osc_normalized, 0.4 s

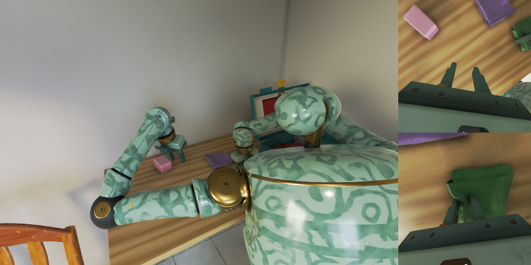R 455 111 14, 4 -7 -100, 41 -91 8, 27. L 398 396 153, 34 -16 -93, -42 -91 0, 38. Base. Camera -260 296 544, 92 1 -40, -3 -100 -8

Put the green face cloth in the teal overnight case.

[0.008, -0.020, 0.003, -0.001, 0.001, 0.001, 0.64, 0.000, 0.000, 0.000, 0.000, 0.000, 0.000, 0.30, 0.000, 0.000, 0.000]
